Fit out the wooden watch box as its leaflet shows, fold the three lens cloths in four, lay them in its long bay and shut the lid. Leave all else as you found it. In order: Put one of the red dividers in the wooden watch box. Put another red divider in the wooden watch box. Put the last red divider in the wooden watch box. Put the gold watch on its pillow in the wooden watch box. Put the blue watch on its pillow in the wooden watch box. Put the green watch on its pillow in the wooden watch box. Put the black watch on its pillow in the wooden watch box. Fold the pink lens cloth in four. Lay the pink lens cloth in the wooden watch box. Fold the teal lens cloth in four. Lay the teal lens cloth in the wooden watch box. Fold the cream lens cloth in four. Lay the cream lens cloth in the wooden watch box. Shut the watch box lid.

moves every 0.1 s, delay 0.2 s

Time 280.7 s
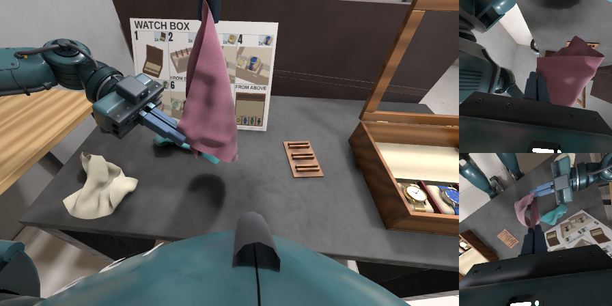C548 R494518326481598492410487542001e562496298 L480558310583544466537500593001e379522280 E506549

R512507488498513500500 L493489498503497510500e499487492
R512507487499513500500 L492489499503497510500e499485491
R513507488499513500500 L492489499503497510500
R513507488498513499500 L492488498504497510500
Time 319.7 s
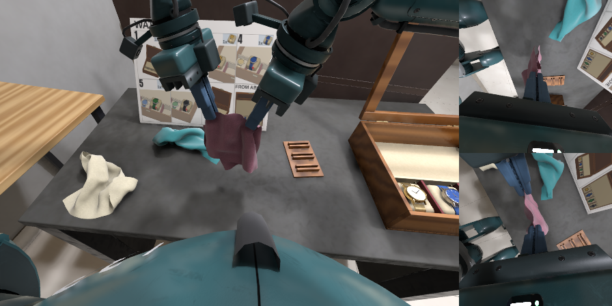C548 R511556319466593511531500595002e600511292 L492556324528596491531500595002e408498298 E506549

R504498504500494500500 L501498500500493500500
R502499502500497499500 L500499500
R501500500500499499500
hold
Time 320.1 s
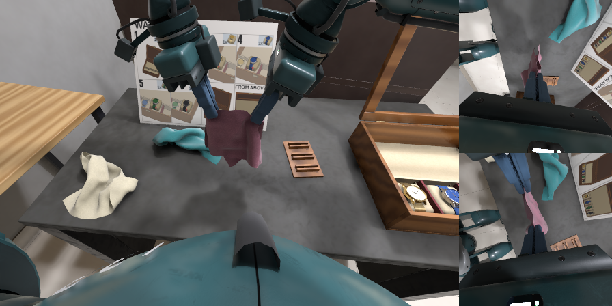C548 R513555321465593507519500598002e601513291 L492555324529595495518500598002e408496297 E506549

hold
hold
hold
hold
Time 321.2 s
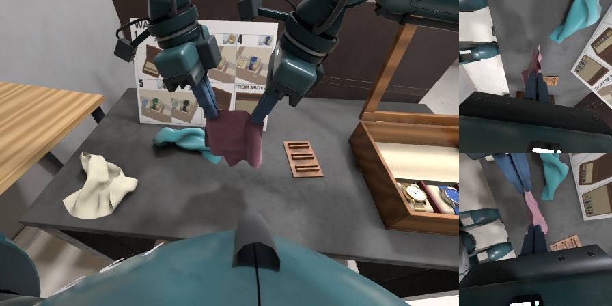C548 R513555321465594507519500598002e601513292 L492555324529595495518500598002e408496296 E506549

B501479496
B501475495
B501472494
B501469494
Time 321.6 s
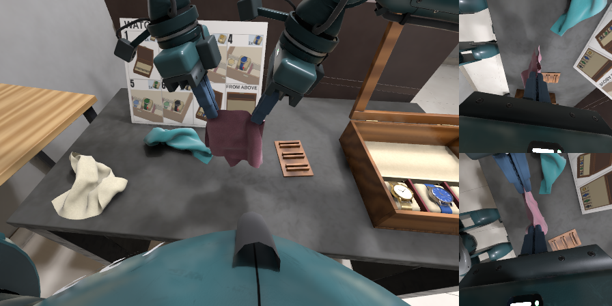C548 R513555321465594507519500598002e601513292 L492555324529595495518500598002e408496296 E506549

B502467494
B502464493
B502463493
B501462493
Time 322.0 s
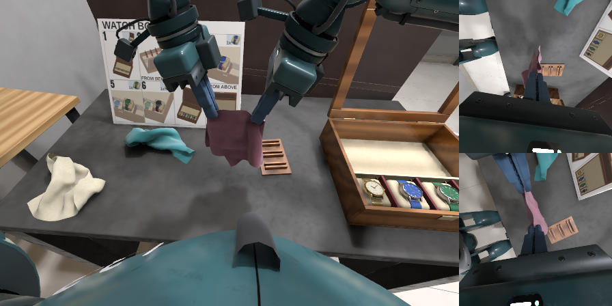C548 R513555321465594507519500598002e601513292 L492555324529595495518500598002e408496297 E506549

B501462493
B501463492
B502464492
B502466493
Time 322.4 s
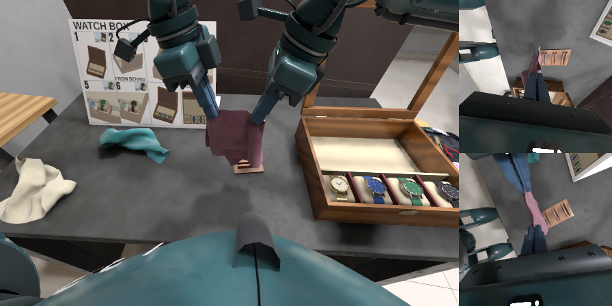C548 R513555321465594507519500598002e601513292 L492555324529595495518500598002e408496297 E506549

B502468494
B501471495
B501474495
B501477496
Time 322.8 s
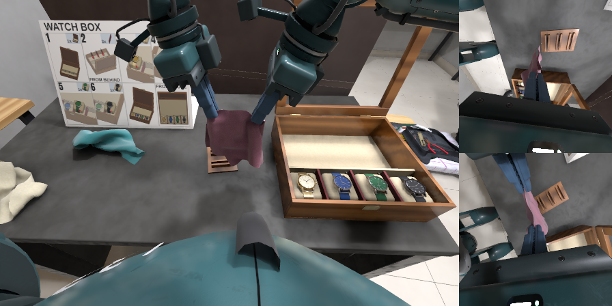C548 R513555321465594507519500598002e601513292 L492555324529596495518500598002e408496296 E506549

B501481496
B501486497
B500491498
hold
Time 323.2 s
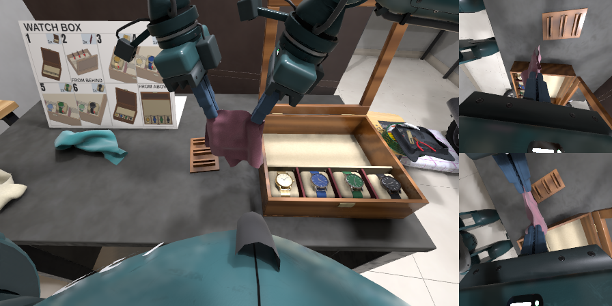C548 R513555321465594507519500598002e601513292 L492555324529596495518500598002e408496296 E506549

hold
hold
hold
hold
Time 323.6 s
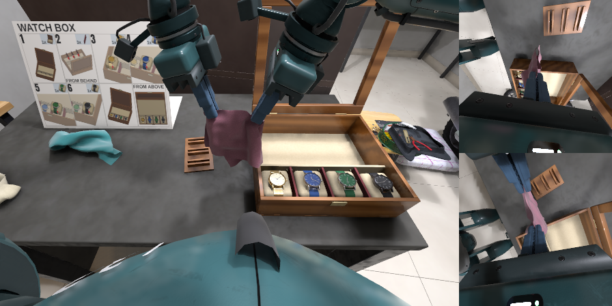C548 R513555321465594507519500598002e601513292 L492555324529596495518500598002e408496297 E506549

R500500500 L500500500
hold
hold
hold
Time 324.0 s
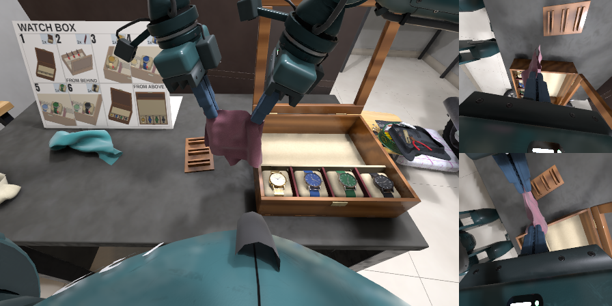C548 R513555321465594507519500598002e601513292 L492555324529595495518500598002e408496296 E506549

hold
hold
hold
R500497500500500499500 L500500500499500497500
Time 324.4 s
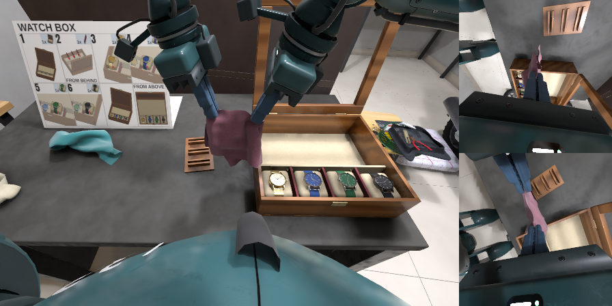C548 R513555321465594507519500598002e601513292 L492555324529596495518500598002e408496297 E506549

R499495500500500497500 L500500500499500495500
R497492500499500496500 L500499500499499492500
R497490500499499495500 L500499499498499490500
R497489501499499495500 L500499500498499489500
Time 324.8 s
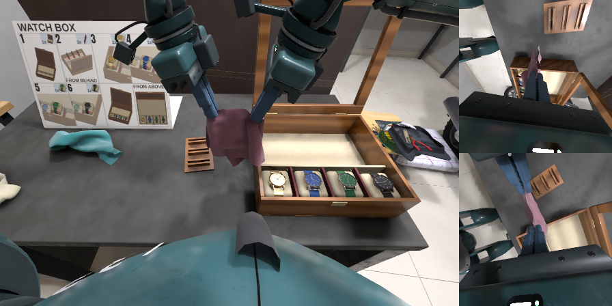C548 R512553321468594506519500598002e600511292 L492555324534594494518500598002e406497296 E506549

R496490500499500495500 L500500500498499489500
R496490500499500495500 L500499500498499488500
R497489501499499495500 L500499500498500488500
R497489501499499494500 L501499500497500489500
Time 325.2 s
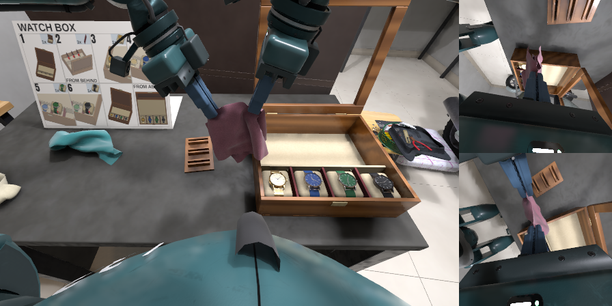C548 R511549321475597505518500598002e595507294 L492555324549587492517500599002e400503295 E506549

R496490500499500494500 L501499500497499489500
R496491500499500495500 L502499499498499489500
R496492501499500495500 L502500499498500489500
R496492501499500494500 L502499500498500489500
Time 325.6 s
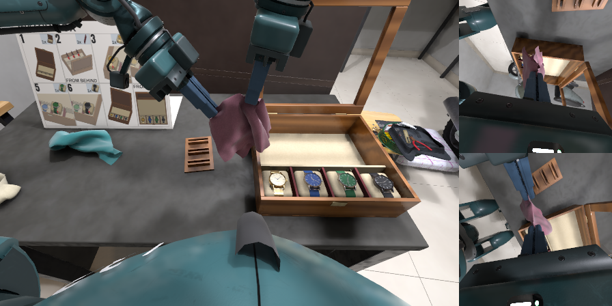C548 R509544321483598503518500598002e588503295 L493554324563577490516500599002e394510293 E506549

R496492500499500494500 L502499500498500488500
R496491500499500494500 L502499499498500488500
R496491501499500495500 L502499499498500489500
R496492501499500495500 L502499500498500490500
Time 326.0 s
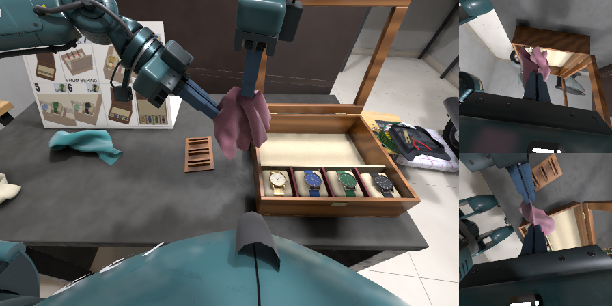C548 R508541321491600501518500598002e582500296 L494554324575565488516500599002e389516291 E506549

R496493500499500495500 L502500500498500491500
R497495501500500497500 L501500500499500493500
R498496501500500498500 L500500499499500495500
L501500500
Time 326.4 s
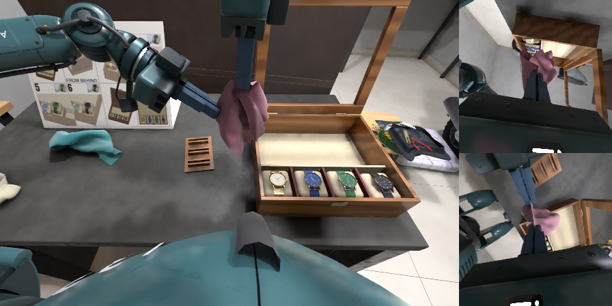C548 R506538322499600500518500598002e576497296 L494554324584553486516500599002e386523290 E506549

L500500500500500499500
R500499500
hold
L500501500
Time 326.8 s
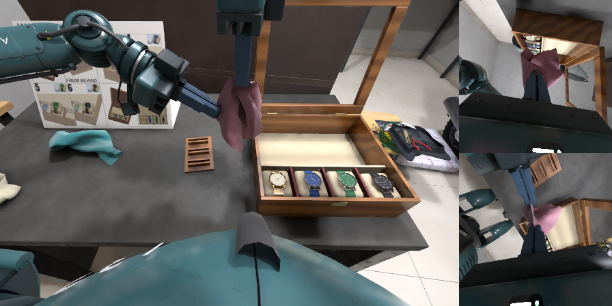C548 R506537322500600500518500598002e574496296 L494553323586550486516500599002e385525290 E506549

hold
hold
hold
hold
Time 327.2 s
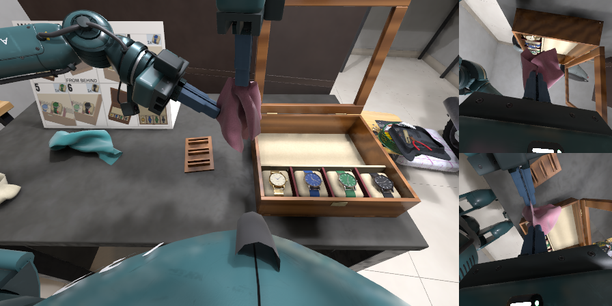C548 R505537322500600500518500598002e574496296 L495553323586550486516500599002e385525289 E506549

hold
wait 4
L500501500500500500509
hold
hold
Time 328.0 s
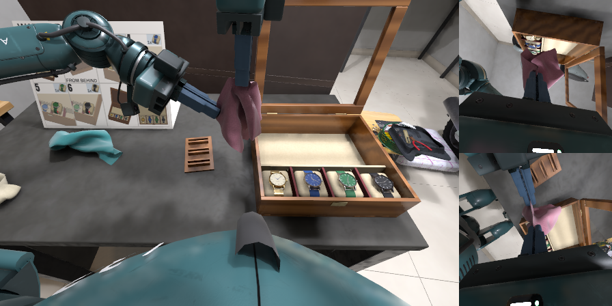C548 R505537322500600500518500598002e574496296 L495553323586550486516500599002e385525289 E506549

L500499500
L500499500500500500511
hold
hold
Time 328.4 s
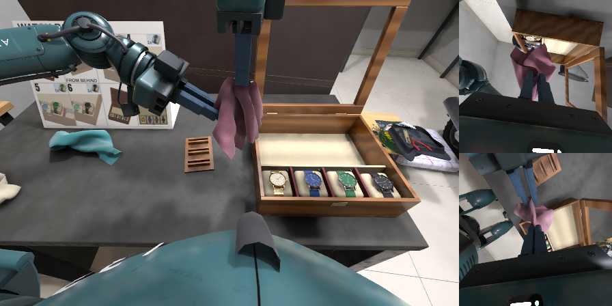C548 R506537322500600500518500598002e574496296 L495554323586550486516500599011e385525289 E506549

hold
L500500500500500500512
hold
hold
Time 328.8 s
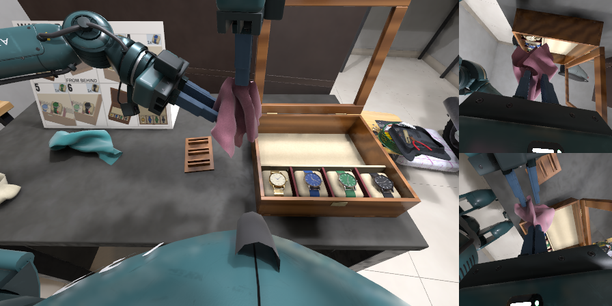C548 R506537322500600500518500598002e574496296 L494554323586550486516500599022e385525289 E506549

hold
hold
hold
hold
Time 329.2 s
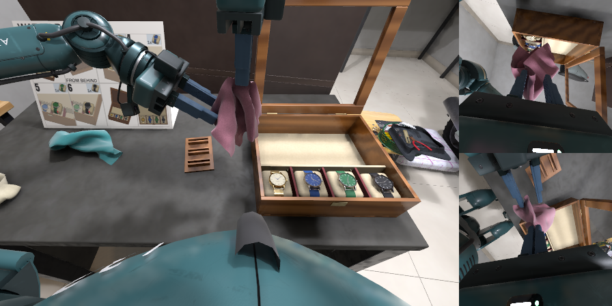C548 R506537322500600500518500598002e574496296 L495554323586550486516500599034e385525289 E506549

hold
hold
hold
L497498501
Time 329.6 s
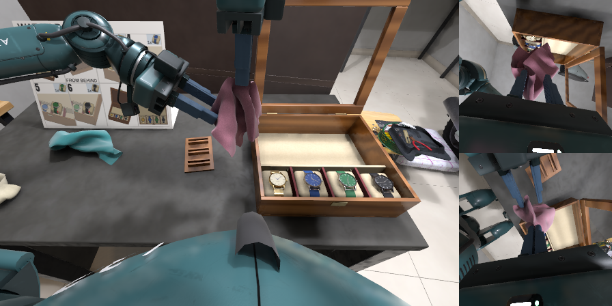C548 R506537322500600500518500598002e574496296 L495554323586550486516500599034e385525289 E506549

R500499500 L494496502500499499500
L490493502500498498500
R500498500 L488492502499499497505
R499498500 L487492502499499496500
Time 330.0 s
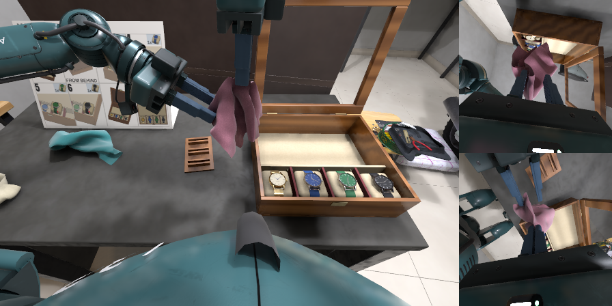C548 R506537322500600500518500598002e574496296 L493553324586549487515500599034e384525289 E506549

R497497500 L487493502500498495500
R493495500500501501500 L485494499500498494497
R489492501500503501500 L484495498499498493500
R484491501500504502500 L482497496499498492500
